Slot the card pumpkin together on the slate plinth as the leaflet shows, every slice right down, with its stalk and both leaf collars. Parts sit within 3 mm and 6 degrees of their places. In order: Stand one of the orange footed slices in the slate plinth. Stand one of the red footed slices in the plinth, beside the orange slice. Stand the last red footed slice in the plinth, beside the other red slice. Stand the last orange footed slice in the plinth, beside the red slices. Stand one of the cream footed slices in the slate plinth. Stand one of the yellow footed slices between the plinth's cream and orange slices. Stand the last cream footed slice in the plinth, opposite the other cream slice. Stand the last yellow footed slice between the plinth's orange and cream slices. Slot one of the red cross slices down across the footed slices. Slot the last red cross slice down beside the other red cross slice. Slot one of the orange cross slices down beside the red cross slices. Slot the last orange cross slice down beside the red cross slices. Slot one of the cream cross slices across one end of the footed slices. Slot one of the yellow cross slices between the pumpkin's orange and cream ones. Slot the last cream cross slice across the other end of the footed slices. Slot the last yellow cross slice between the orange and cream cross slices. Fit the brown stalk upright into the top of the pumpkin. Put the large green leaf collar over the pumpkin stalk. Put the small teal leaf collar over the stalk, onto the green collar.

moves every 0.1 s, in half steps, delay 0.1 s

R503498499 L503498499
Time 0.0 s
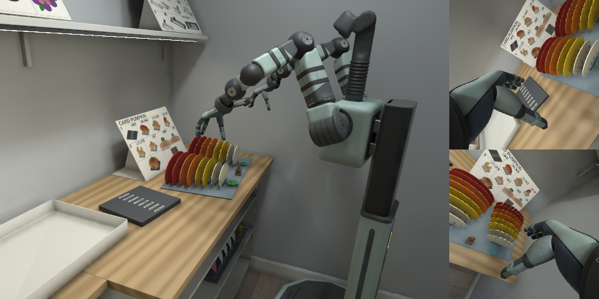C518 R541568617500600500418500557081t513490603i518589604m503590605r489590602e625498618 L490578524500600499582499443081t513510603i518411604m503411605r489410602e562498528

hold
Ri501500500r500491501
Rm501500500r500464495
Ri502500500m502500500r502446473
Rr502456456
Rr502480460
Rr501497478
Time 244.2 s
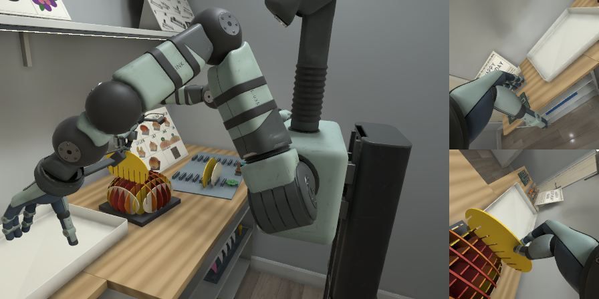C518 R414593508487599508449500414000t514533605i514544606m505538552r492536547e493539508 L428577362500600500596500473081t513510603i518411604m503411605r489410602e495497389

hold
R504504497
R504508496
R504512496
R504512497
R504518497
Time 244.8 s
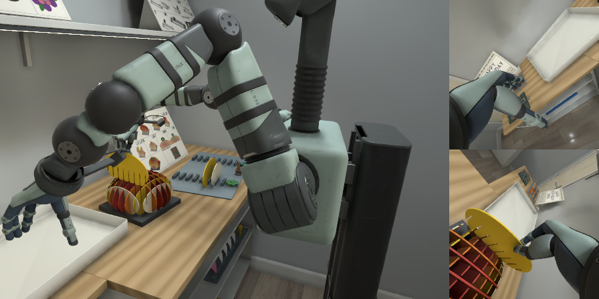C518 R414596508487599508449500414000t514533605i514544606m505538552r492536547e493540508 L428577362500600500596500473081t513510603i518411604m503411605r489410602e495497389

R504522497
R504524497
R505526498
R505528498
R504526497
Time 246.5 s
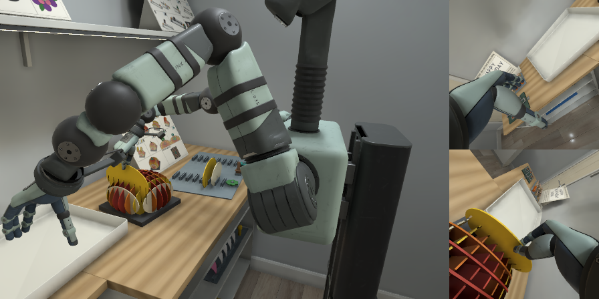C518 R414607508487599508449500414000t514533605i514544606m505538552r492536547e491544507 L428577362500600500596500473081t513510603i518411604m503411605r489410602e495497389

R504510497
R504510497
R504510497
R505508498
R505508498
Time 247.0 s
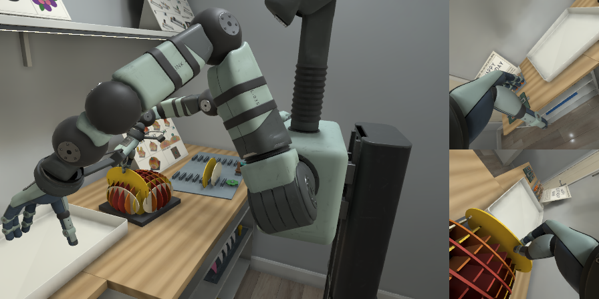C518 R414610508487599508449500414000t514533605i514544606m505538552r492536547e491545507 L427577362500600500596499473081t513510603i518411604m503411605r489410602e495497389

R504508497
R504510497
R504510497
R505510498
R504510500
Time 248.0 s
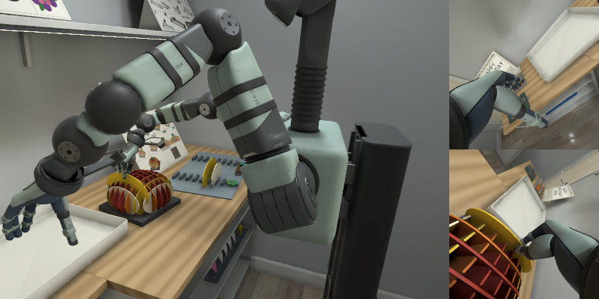C518 R414615508487599508449500414000t514533605i514544606m505538552r492536547e490548506 L428577362500600500596500473081t513510603i518411604m503411605r489410602e495497389

R505508498
R504508497
R504510497
R503510499
R504510500
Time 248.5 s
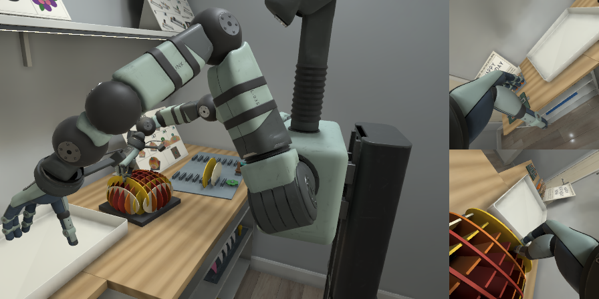C518 R414619508487599508449500414000t514533605i514544606m505538552r492536547e490550507 L428577362500600500596500473081t513510603i518411604m503411605r489410602e495497389

R505510498t501512496
R505508498
R504508497
R504508497
R504510497
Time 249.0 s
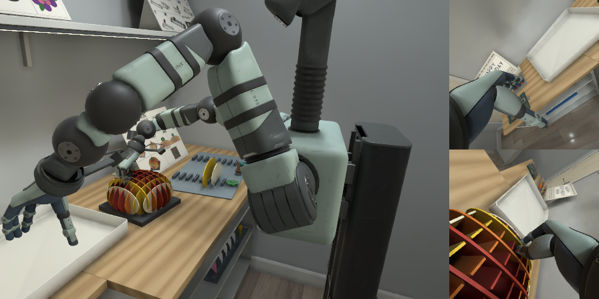C518 R414621508487599508449500414000t513533605i514544606m505538552r492536547e489552507 L428577362500600500596500473081t513510603i518411604m503411605r489410602e495497389

hold
hold
hold
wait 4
Rt501508498i501495499
R504496496t500502500i500499500
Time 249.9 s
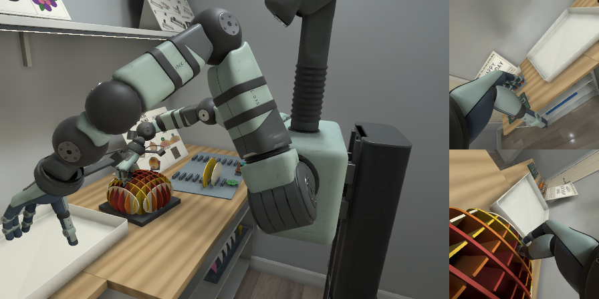C518 R414622508487599508449500414000t513533605i514544606m505538552r492536547e489553507 L428577362500600500596500473081t513510603i518411604m503411605r489410602e495497389

Rt500499500i500501500
hold
Rt500499499i500501500
hold
Rt500497499i499506500
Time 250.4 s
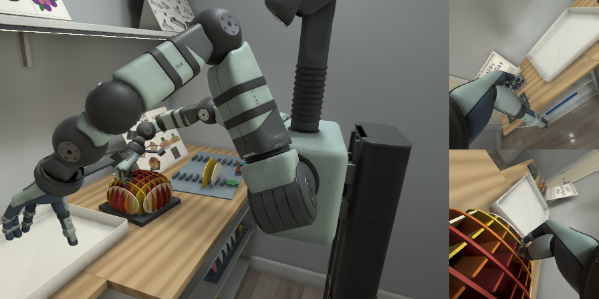C518 R414622508487599508449500414000t513530605i514544606m505538552r492536547e489552506 L427577362500600500596500473081t513510603i518411604m503411605r489410602e495497389

Rt500494499i498514500m500499504r500499503
Ri498516500m500500505r500498505
Ri499508499m500500505r500498505
R506498501i500499499m500500504r500499505
R506482501t499495501i500497500m500500503r500499504
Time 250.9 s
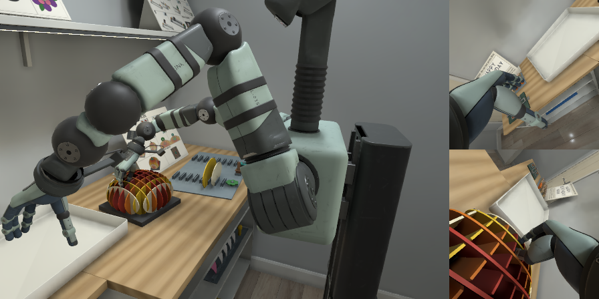C518 R414622507487599508449500414005t513528603i513554605m505537557r492535551e489552506 L427577362500600500596499473081t513510603i518411604m503411605r489410602e495497389

R506462501
R506444501m500500502
R508436502t500501501
R529446519500506500500t500503500m500500502
R555464543500512500500
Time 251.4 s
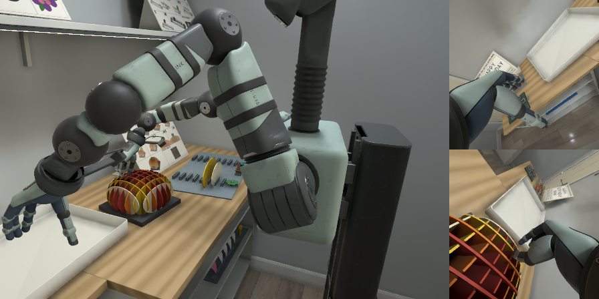C518 R415610509487599508448500414008t512524605i513552605m506537561r492534555e491542506 L428577362500600500596500473081t513510603i518411604m503411605r489410602e495497389

R575480560500516500500
R582492568500518500500
R582498570500520500500t500501500
R581500571500522500500
R581500571500522500500
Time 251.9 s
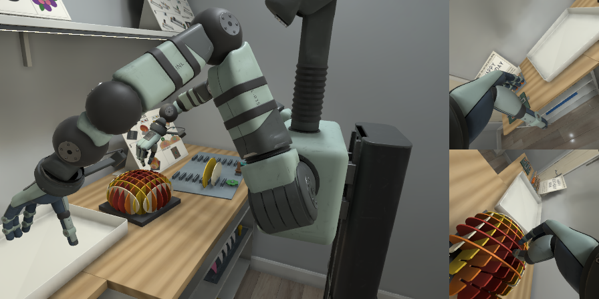C518 R434607526488599510435500424005t512526604i513552605m506537562r492534555e499527508 L428577362500600500596500473081t513510603i518411604m503411605r489410602e495497389

R582498570500524500500
R583498570500526500500
R583498570501528498500
R582500570501532498500e528488520
R580498569500534500500e528490520
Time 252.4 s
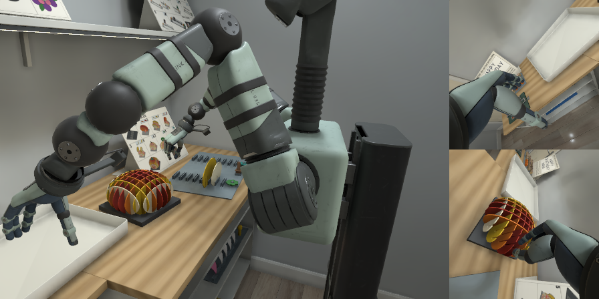C518 R456607545491599513419500442005t512527604i513552605m506537562r492534555e508521514 L428577362500600500596500473081t513510603i518411604m503411605r489410602e494497389

R580498569500536500500
R580498569501540498500
R582500570501544498500
R579498570502548501500
R579498570502552501500
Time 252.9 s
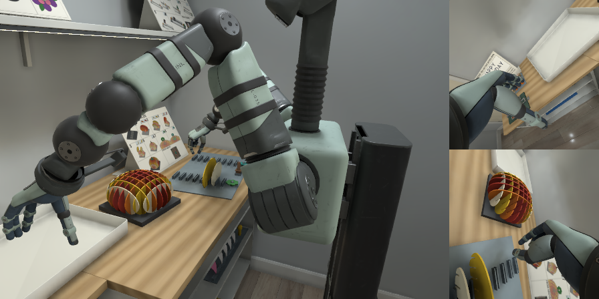C518 R477607564496599515403500475005t512527604i513552605m506537562r492534555e517518519 L428577362500600500596500473081t513510603i518411604m503411605r489410602e494497389

R578500568501556498500
R571512560501556498500
R558530549501550498500
R538548532500534500500
R518560513500516500500
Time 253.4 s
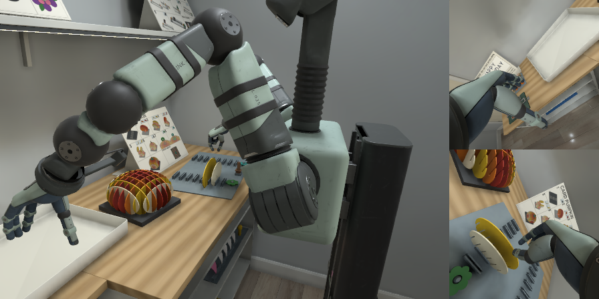C518 R494610579504599516402501519005t512527604i513552605m506537562r492534555e521518522 L428577362500600500596500473081t513510603i518411604m503411605r489410602e494497389

R505558503
R501546498
R500526496
hold
hold
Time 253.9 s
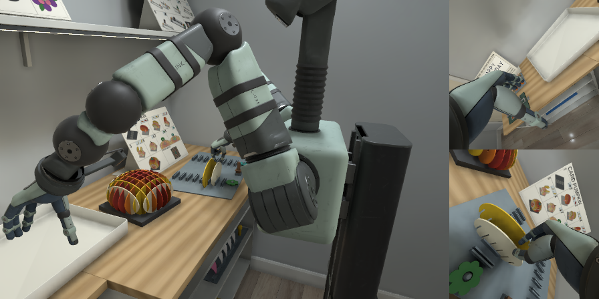C518 R496624582505599515403501526005t512527604i513552605m506537562r492534555e520526527 L428577362500600499596499473081t513510603i518411604m503411605r489410602e494497389

hold
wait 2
R501498498
R499498497
R499498497
hold
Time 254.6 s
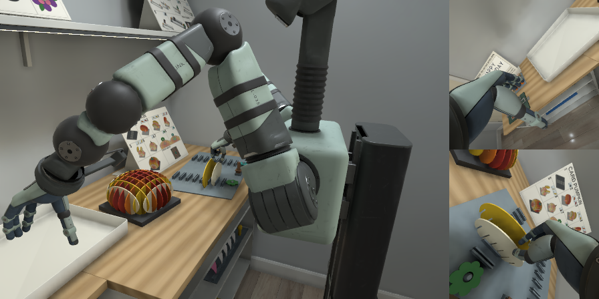C518 R496624581505599515403501525005t512527604i513552605m506537562r492534555e520526527 L428577362500600499596500473081t513510603i518411604m503411605r489410602e494497389

hold
R501508498502500501500
R500520500t500502500i500498500
R500524500t501503499i501497499m500499500
R500520500503500499500t501508498i501492498m500499498r500501498
R501510498t500501500i500499500m500500501r500500501
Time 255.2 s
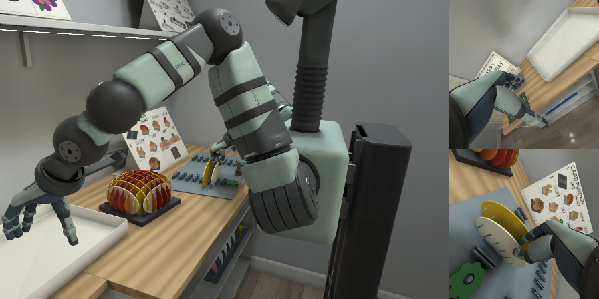C518 R496628582505599516403500525001t513529604i513549605m506537562r492534555e519529529 L428577362500600499596499473081t513510603i518411604m503411605r489410602e494497389

R502502496t500503499i500497499m499500500r500500499
Rt500504499i501496499m500500498r500500498
R502498496t500505498i501494498
Rm500500497r500500498
Rt500505499m500500497r500500498
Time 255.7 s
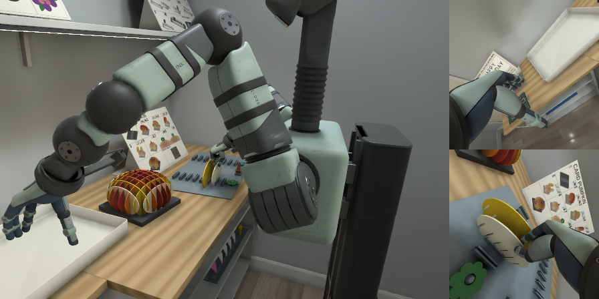C518 R496629582505598517403501525000t513533603i514545604m505537560r492534553e519529529 L428577362500600500596500473081t513510603i518411604m503411605r489410602e494497389

Rr500500498
Rm500500497r500500498
Rr500500498
Rt501505498m500500497r500500498
R501494498i501495498r500501498
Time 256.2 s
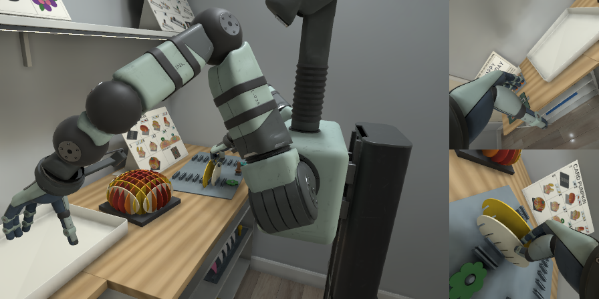C518 R496629582505598517403501525000t513533603i514545604m505537556r492534550e519529529 L428577362500600499596500473081t513510603i518411604m503411605r489410602e494497389

R500478496m500500498
R499456488
R495440466
R488432443m500501499r500501499
R485428428
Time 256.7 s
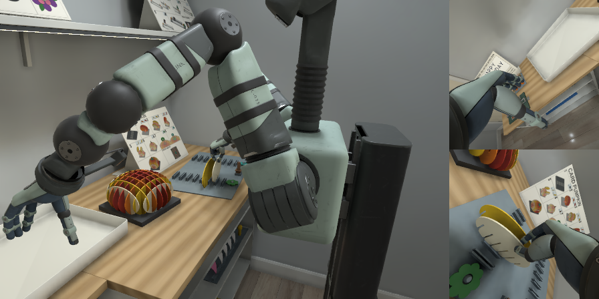C518 R495620578505598517403500526000t513533603i514545604m505537553r492535548e518520521 L428577362500600499596500473081t513510603i518411604m503411605r489410602e494497389

R483430422
R483432422
R483432422
R485432423
R485434426e495462406
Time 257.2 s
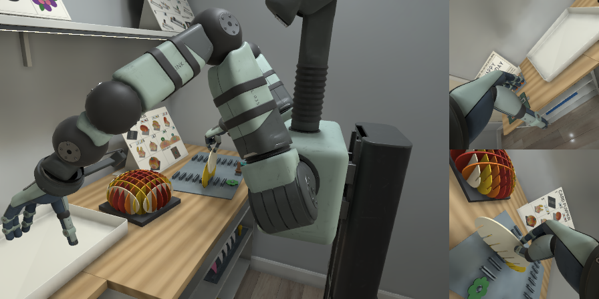C518 R489602558505598517403500526000t513533603i514545604m505538553r492536547e516504498 L428577362500600499596499473081t513510603i518411604m503411605r489410602e494497389

R486444437
R488458452
R494478472
hold
hold
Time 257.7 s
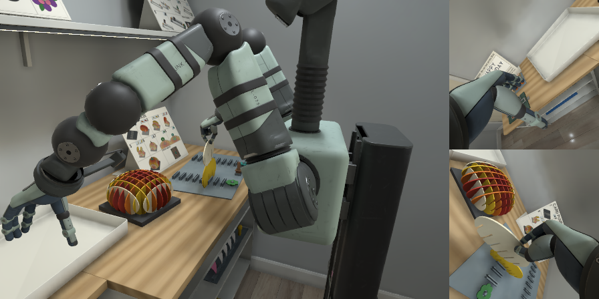C518 R486591545505598517403500526000t513533603i514545604m505538553r492536547e516499484 L427577362500600500596500473081t513510603i518411604m503411605r489410602e494497389

hold
R503498499
hold
hold
R504498497
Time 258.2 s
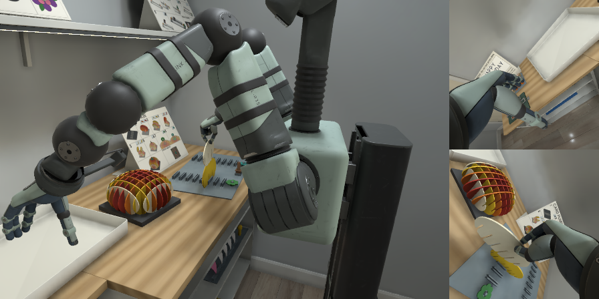C518 R487591545505598517403500526000t513533603i514545604m505538553r492536547e516499484 L428577362500600500596499473081t513510603i518411604m503411605r489410602e494497389

hold
hold
hold
R490488515500486500500
R478478531499468502500
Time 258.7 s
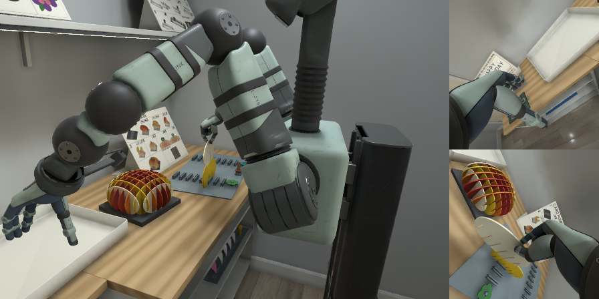C518 R486591545505598517403501525000t513533603i514545604m505538553r492536547e517499486 L428577362500600500596500473081t513510603i518411604m503411605r489410602e494497389

R465472543499454502500
R457470546499444502500
R447474539499440502500
R438482525498438504500
R428492505498438504500
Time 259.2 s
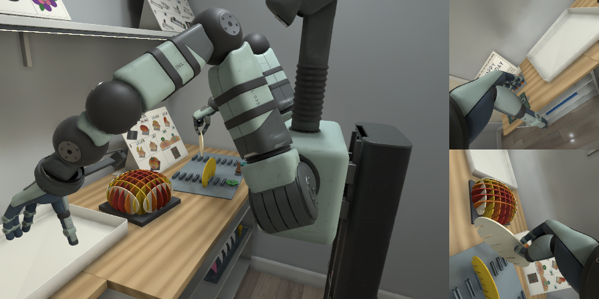C518 R474584556496599516402500478000t513533603i514545604m505538553r492536547e522505507 L428577362500600500596500473081t513510603i518411604m503411605r489410602e494497389

R419500487499438502500
R412510470499442502500
R407518458499446502500
R405520453499450502500e466592550
R408522452499458502500e464604545
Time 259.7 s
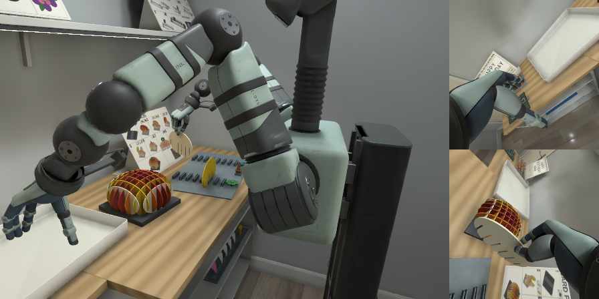C518 R451587550489599509428498431000t513533603i514545604m505538553r492536547e515524523 L428577362500600500596500473081t513510603i518411604m503411605r489410602e494497389

R419528460499468502500e463612535
R435534470499476502500
R462536481
R487534489499496502500
R499520493501498503500
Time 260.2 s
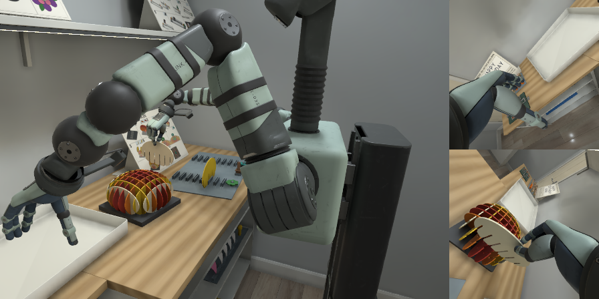C518 R434596542487599505445497417000t513533603i514545604m505538553r492536547e508545528 L427577362500600499596499473081t513510603i518411604m503411605r489410602e495498389

hold
hold
hold
hold
hold
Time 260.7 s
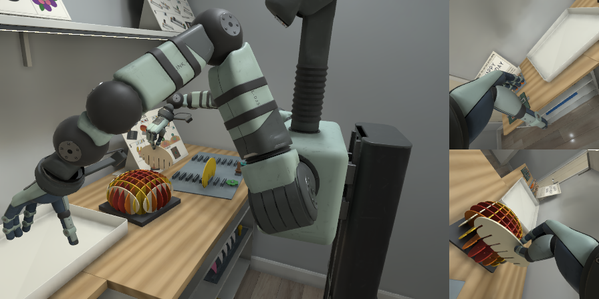C518 R434598542486599505445497416000t513533603i514545604m505538553r492536547e508546528 L428577362500600500596500473081t513510603i518411604m503411605r489410602e495498389

R504498496
R505498494
hold
hold
R502498496
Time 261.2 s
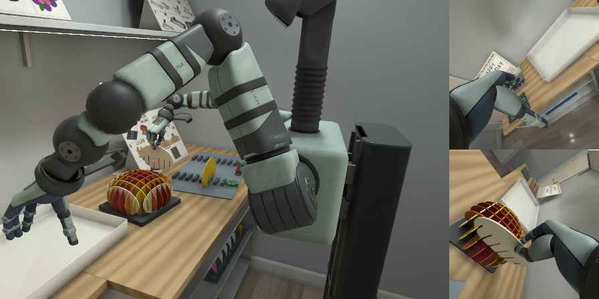C518 R434598542486599505445497416000t513533603i514545604m505538553r492536547e508545527 L428577362500600500596500473081t513510603i518411604m503411605r489410602e495498389

hold
R502504496
R502514496
R500520496
R502518496
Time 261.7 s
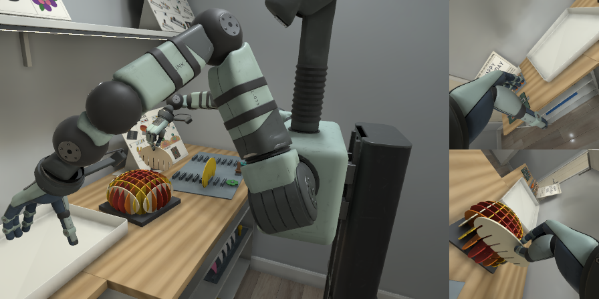C518 R434600542486599505445497416000t513533603i514545604m505538553r492536547e507547527 L428577362500600500596500473081t513510603i518411604m503411605r489410602e495498389

R502516496
R504518497
R504522497
R504526497
R502528496
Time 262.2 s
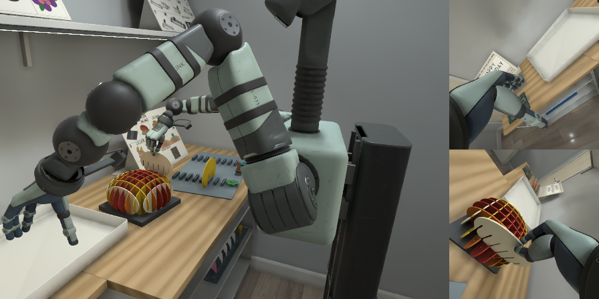C518 R434605542486599505445497416000t513533603i514545604m505538553r492536547e507549527 L428577362500600500596500473081t513510603i518411604m503411605r489410602e495498389

R502526496t502505499i500496499
R504522496
R504514496
R504508496
Rt501506498i501494498
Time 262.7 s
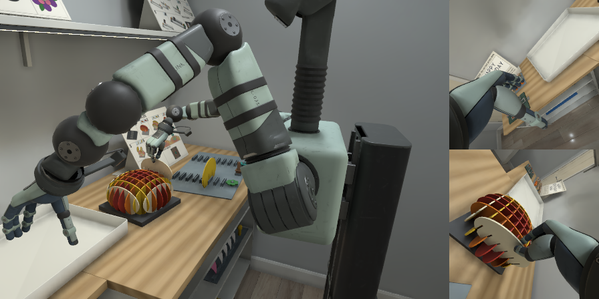C518 R434612542486599505445497416000t514534604i514545605m505538553r492536547e506552527 L428577362500600500596499473081t513510603i518411604m503411605r489410602e495498389

hold
hold
R504498497499500502500
R505496498496500503500
R507500499
R505504498497500501500
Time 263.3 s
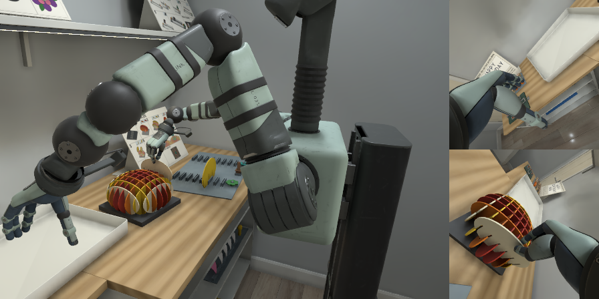C518 R434613542485599504445495416000t513534604i514545605m505538553r492536547e506553528 L428577362500600500596500473081t513510603i518411604m503411605r489410602e495498389

R504508496
R503510495
R503510495
R502508496
R502508496
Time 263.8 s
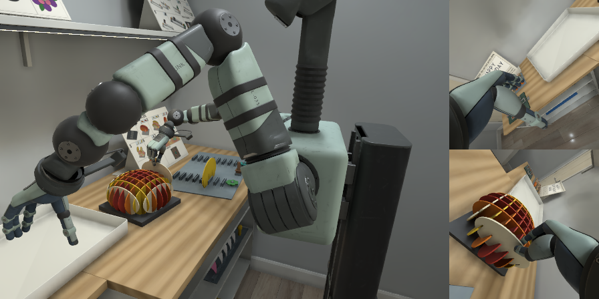C518 R434615542485599503445494416000t514534604i514545605m505538553r492536547e506555528 L428577362500600500596499473081t513510603i518411604m503411605r489410602e495498389

R504510497
R504510497
R504508497
R503508495
R503508495
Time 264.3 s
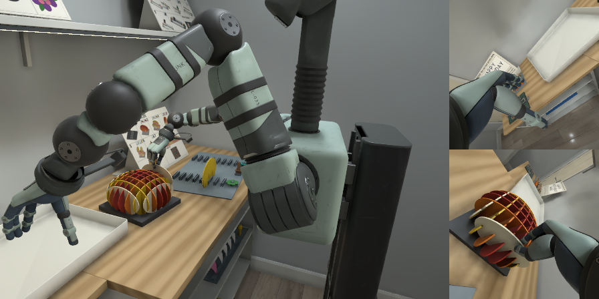C518 R434618542485599503445494416000t514534604i514545605m505538553r492536547e506557528 L428577362500600500596499473081t513510603i518411604m503411605r489410602e495498389

R504510496
R504510497
R504510497
R502508496
R502508496
